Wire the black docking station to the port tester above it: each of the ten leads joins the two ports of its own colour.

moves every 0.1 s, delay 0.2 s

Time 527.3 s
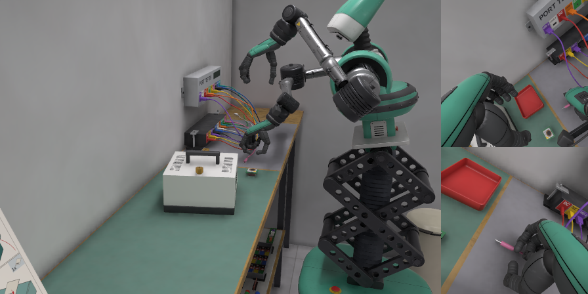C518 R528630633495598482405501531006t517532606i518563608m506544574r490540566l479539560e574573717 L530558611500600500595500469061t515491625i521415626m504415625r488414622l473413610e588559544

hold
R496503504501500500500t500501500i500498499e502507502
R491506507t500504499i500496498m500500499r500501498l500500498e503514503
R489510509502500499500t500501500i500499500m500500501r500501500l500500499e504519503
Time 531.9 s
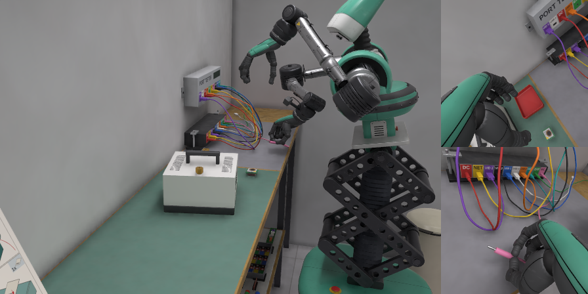C518 R553626662468594485458500591000t517538606i519553608m507545565r490543558l478541552e573568728 L530558611500600500595500469061t515491625i521415626m504415625r488414622l473413610e588559544

R511488537501519500500e502472516
R509486536500519500500e504474518
R507485533500518500500e505477518
R506485529500516500500e506479516
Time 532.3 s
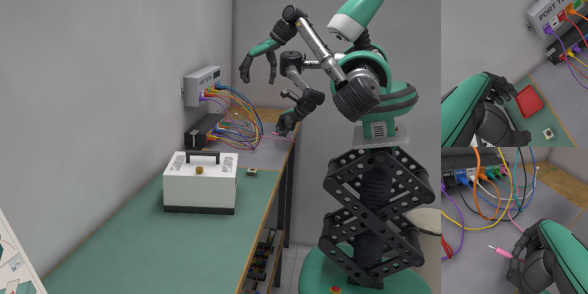C518 R558622677464593494484500599000t517538606i519552608m507545563r490543556l478542551e574556735 L530558611500600500595500469061t515491625i521415626m504415625r488414622l473413610e588559544

R504485526501514500500e507476514
R499480529501515500500e511464516
R493475533500516500500t502509495i502492495r500501500e516454516
R484470533500515500500t502508496e520451513
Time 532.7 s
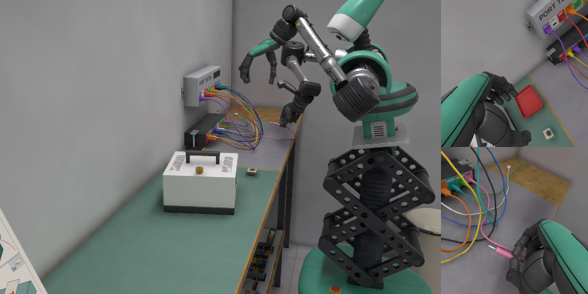C518 R560615690463593502506500600000t517538606i519552608m507545563r490543556l478542551e578545742 L530558611500600500595500469061t515491625i521415626m504415625r488414622l473413610e589559544

R474468530500512500500t501509495e523450507
R466467523500508499500t501506497i499494497e520460503
R462469517500504499500t500505497i498495497e513479504
R459470514499502499500e506492502
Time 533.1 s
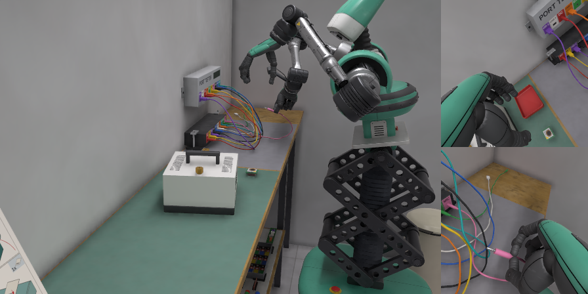C518 R552603703464593509525500597000t518538606i522552608m507545563r490543556l478542551e586526746 L530558611500600499595500469061t515491625i521415626m504415625r488414622l473413610e588559544

R457473513499501499500t501506497e502497500
R456477513499501498500t502507497i501494496e498500496
R456481512499500498500t502508496i502493495e496502494
R456488512497500498500t502509496i502492495e493505491
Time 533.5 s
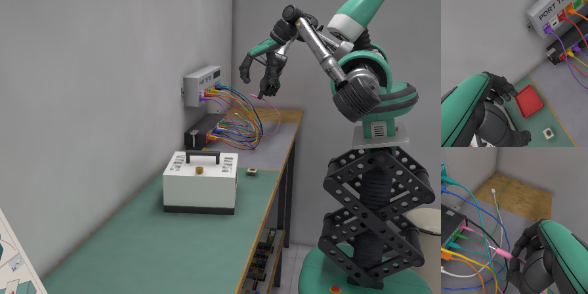C518 R535592709467594509528500596000t517538606i519553608m507545563r490543556l478542551e588524746 L530558611500600500595500469061t515491625i521415626m504415625r488414622l473413610e588559544

R456494511496500498500t502510495i501491494e490510490
R459501511497500496500t501511494i498490494e487514486
R464505509497499495500t501507496i497494496
R474507506498499495500i499493496m500500501r500499501l501499501
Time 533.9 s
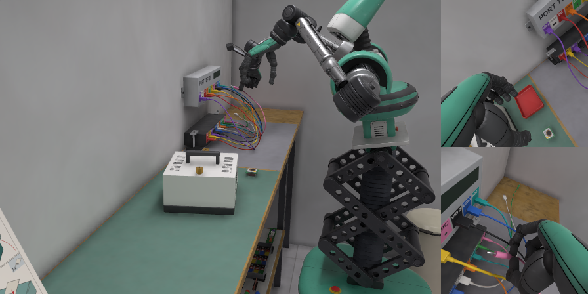C518 R517587714472596505529504596000t517539606i522552608m507545563r490543556l478542551e584527742 L530558611500600500595500469061t515491625i521415626m504415625r488414622l473413610e588559544

R483506504499499497500t502508496i499492495m500500502
R492504501500500498500
R498502500t503509495i502491494m500500501
Rt502506497i501494496m500500499r500501499l500501499
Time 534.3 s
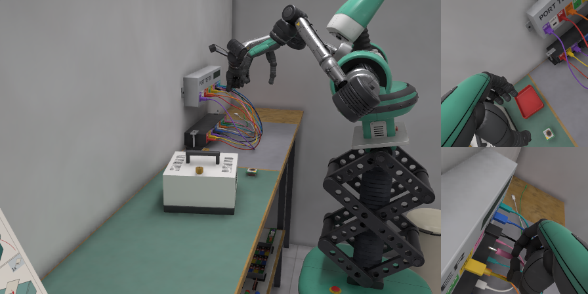C518 R507590717479598502529504596000t516538606i519552608m507545564r490542557l478541552e580532737 L530558611500600500595500469061t515491625i521415626m504415625r488414622l473413610e588559544

R501500500500500501500t502505498i501495497
hold
hold
R498500501499499498500
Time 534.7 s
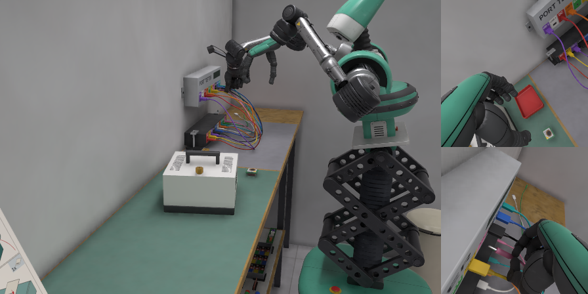C518 R507590717479598502529504596000t516538606i519553608m507545563r490543556l478542551e580532737 L530558611500600500595500469061t515491625i521415626m504415625r488414622l473413610e588559544

R496501502498499496500
R495501503497499495500
R495501502497500495500
Rt502507497i501494497
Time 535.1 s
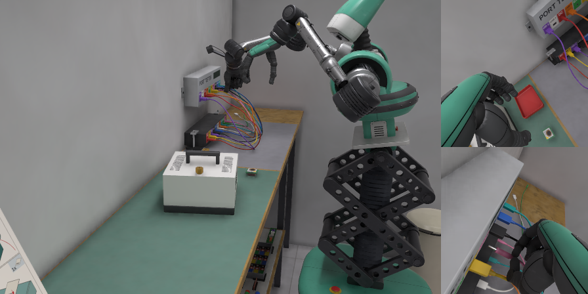C518 R506590717482598500528505596000t516538607i519553608m507545563r490543556l478542551e579533736 L530558611500600500595500469061t515491625i521415626m504415625r488414622l473413610e588559544

R499500500500500499500t502508496i501493496
R499500501i502492495
R499500501t502510495i502491494
Rt503511494i502490493
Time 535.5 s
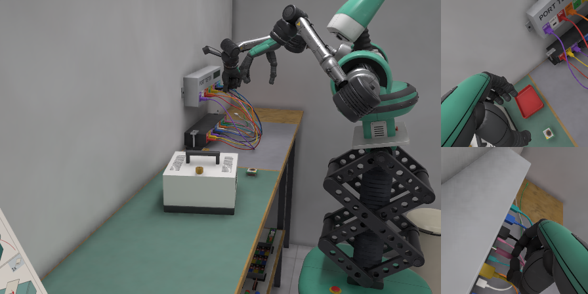C518 R506590717486599499529505596000t516538607i519553609m507545563r490543556l478542551e578534735 L530558611500600500595500469061t515491625i521415626m504415625r488414622l473413610e588559544

Ri500490493
hold
Rt502510495i501491494
Rt502510494i501490493
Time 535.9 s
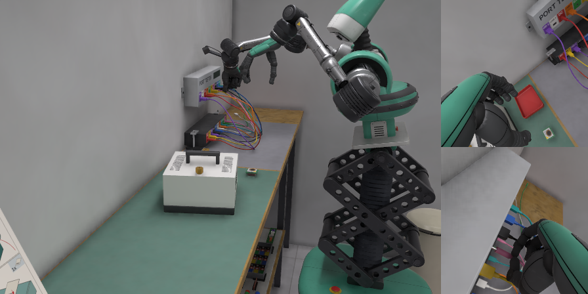C518 R505590717486599499529505596000t517538607i520552608m507545563r490543556l478542551e578534734 L530558611500600500595500469061t515491625i521415626m504415625r488414622l473413610e588559544

Rt502511494
hold
hold
hold
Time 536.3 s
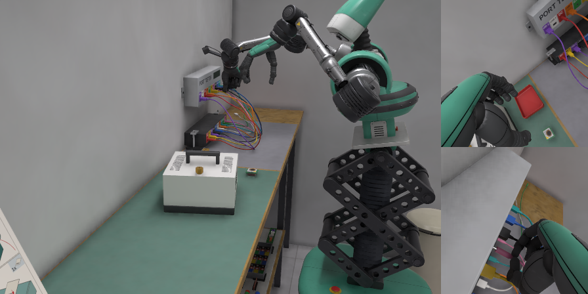C518 R505590718486599499529505596000t516538607i519552608m507545563r490543556l478542551e578534734 L530558611500600500595500469061t515491625i521415626m504415625r488414622l473413610e588559544

R500500500
R499500500
hold
Rt502508496i501492495m500501499
R500501500t502505497i501495497r499500499
Rt502506497i501494496
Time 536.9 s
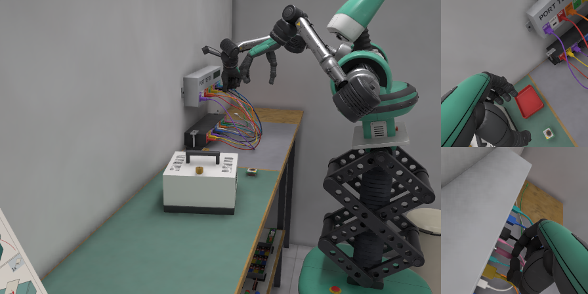C518 R505590717486599499529505596000t516538607i519553608m507545563r490543556l478542551e578535734 L530558611500600500595500469061t515491625i521415626m504415625r488414622l473413610e588559544

Rt502508496i501493495
R500500499i502492495
Rt502510494i502491494
R500500499t503509495i502492495
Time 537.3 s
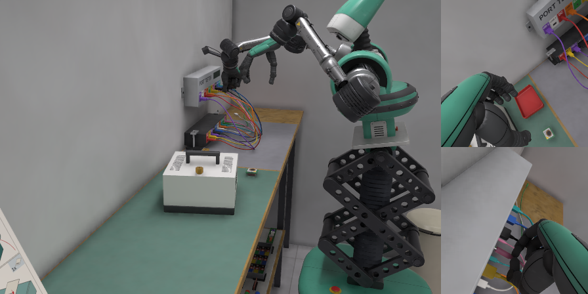C518 R505591717486599499529505596000t516538607i519552608m507546562r489543556l478542551e578535734 L530558611500600500595500469061t515491625i521415626m504415625r488414622l473413610e588559544

Rt502510494i500491494
R498500500t502509495i500492495
R496500501i499491494
Rt502511494i501490493
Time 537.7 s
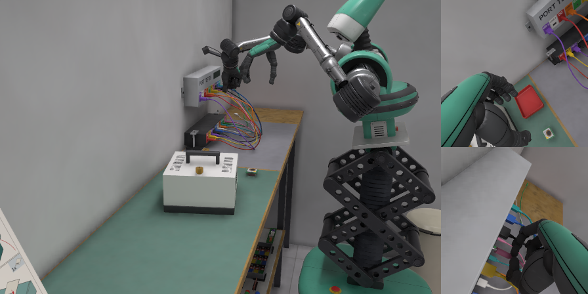C518 R505590717486599499529505596000t517538607i521552608m507546562r489543556l478542551e578535734 L530558611500600500595500469061t515491625i521415626m504415625r488414622l473413610e588559544

hold
hold
hold
hold
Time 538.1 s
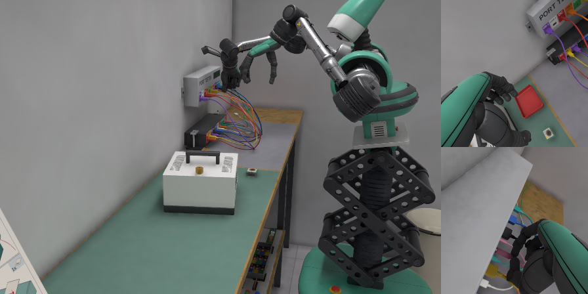C518 R504590717486599499529505596000t516538607i520552608m507546562r489543556l478542551e578535733 L530558611500600500595500469061t515491625i521415626m504415625r488414622l473413610e588559544

hold
hold
hold
hold
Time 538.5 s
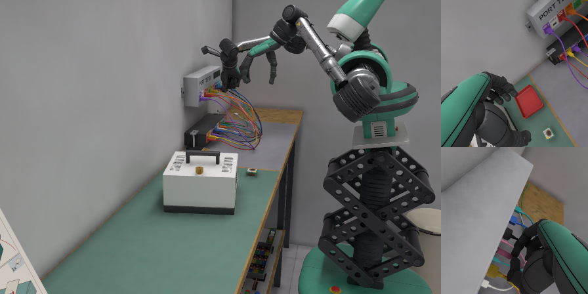C518 R504590717486599499528505596000t516538607i519552608m507546562r489543556l478542551e578535733 L530558611500600500595500469061t515491625i521415626m504415625r488414622l473413610e588559544

hold
hold
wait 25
R501501501
R502502502
